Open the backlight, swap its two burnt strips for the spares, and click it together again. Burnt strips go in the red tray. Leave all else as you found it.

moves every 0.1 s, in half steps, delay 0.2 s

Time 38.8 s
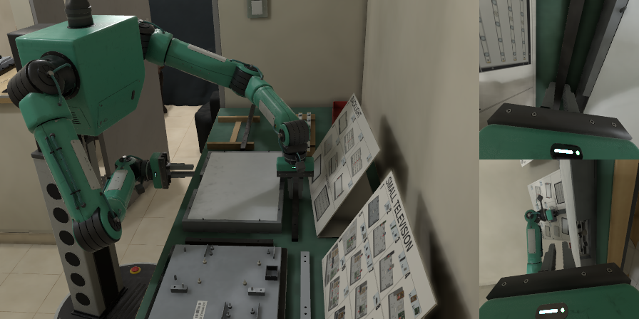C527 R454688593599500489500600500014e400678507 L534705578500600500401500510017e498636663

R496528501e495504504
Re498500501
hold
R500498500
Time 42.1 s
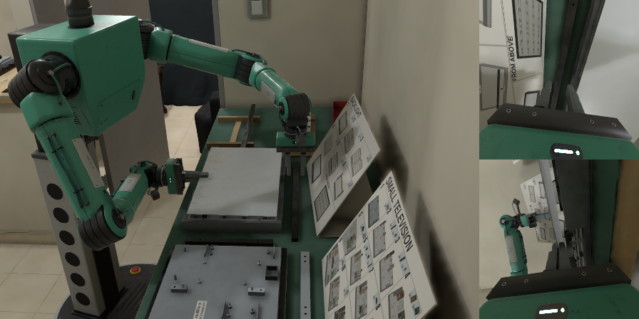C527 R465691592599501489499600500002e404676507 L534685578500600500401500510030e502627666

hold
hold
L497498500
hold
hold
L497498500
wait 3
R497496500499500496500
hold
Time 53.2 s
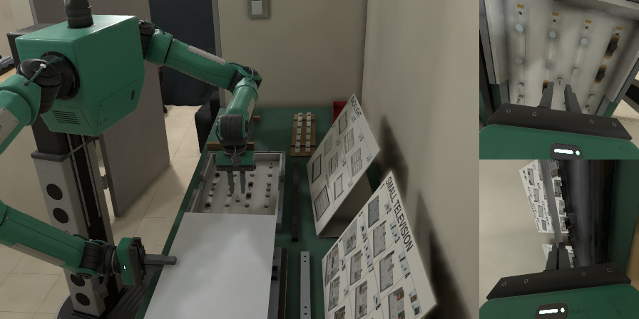C527 R453686480599500489500600500002e349614456 L490695577500600500401500510023e497639670

L533520558
L516530530
L505524509
L500508503
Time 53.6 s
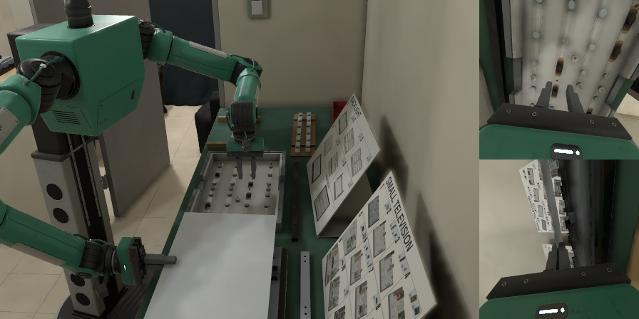C527 R453686480599500489500600500002e349614456 L497693590500600499401500510030e498636683

hold
L498498504
hold
hold
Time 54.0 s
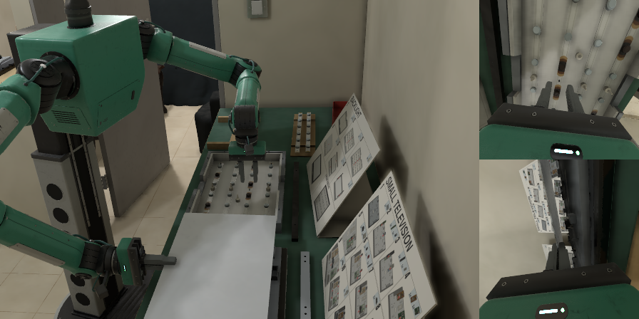C527 R453686480599500489500600500002e349614456 L498696591500600500401500510030e497637684

hold
hold
L498516501
L498534501
L498542504
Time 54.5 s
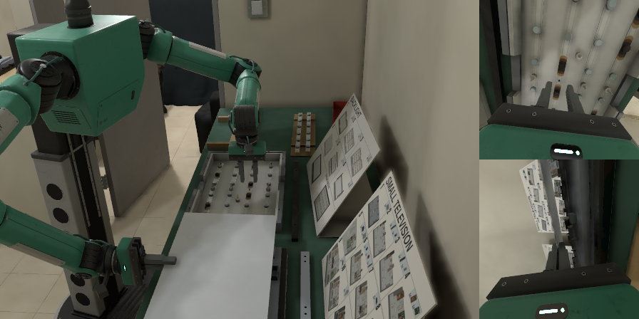C527 R453686480599500489500600500002e349614456 L498696591500600500401500510030e497637684

L500536503
L500522503
hold
L500500503
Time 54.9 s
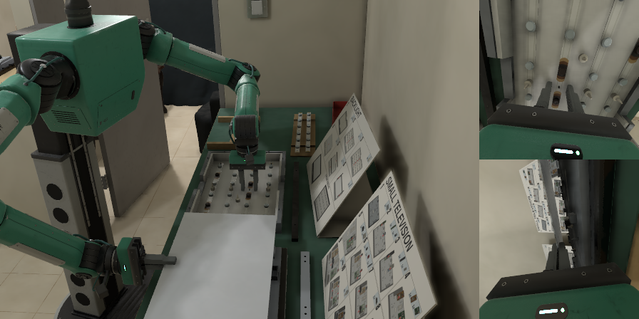C527 R453686480599500489500600500002e349614456 L498705591500600500401500510030e496640683

L500500503500500500470
hold
hold
hold
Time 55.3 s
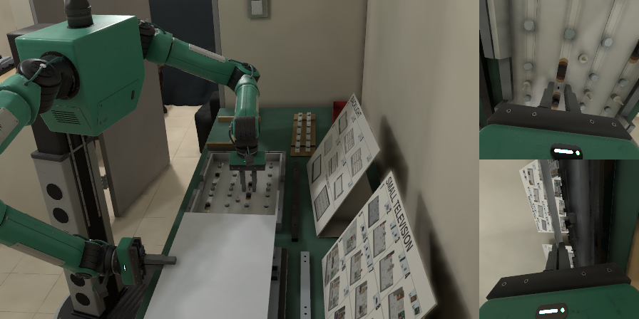C527 R453686480599500489500600500002e349614456 L498705591500600500401500510015e496641683

hold
L500492503
L500482503
L500476503
L497478502
L497486502
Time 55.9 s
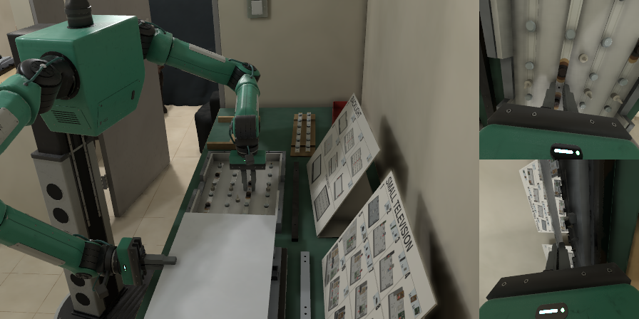C527 R453686480599500489500600500002e349614456 L498704591500600500401500510015e496640683

hold
hold
hold
L500468503
L502438506
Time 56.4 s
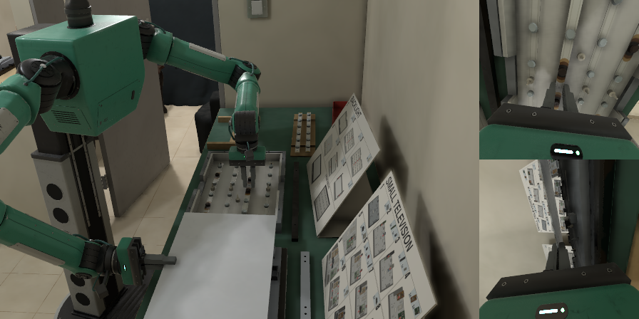C527 R453686480599500489500600500002e349614456 L498701591500600500401500510015e496639684

L514422525500500497500
L527428547
L548452577499500496500
L560482600499502493500
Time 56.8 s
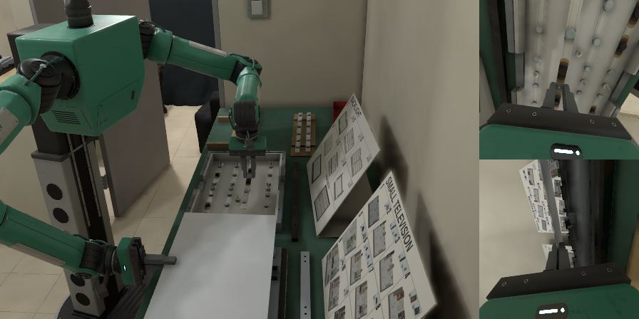C527 R453686480599500489500600500002e349614456 L499691593501600500401501510015e498634686

L568496609499502493500
L569498608499502493500
L569498608499502493500
L568500609499502493500
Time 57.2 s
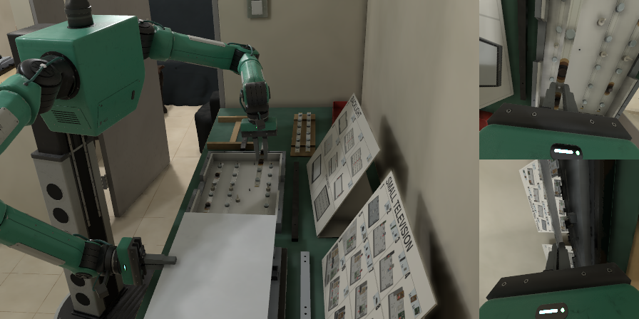C527 R453686480599500489500600500002e349614456 L511684612505600499401505511015e496627704

L568500609499500493500
L569498608498500491500
L569498608498502491500
L568498609499502493500
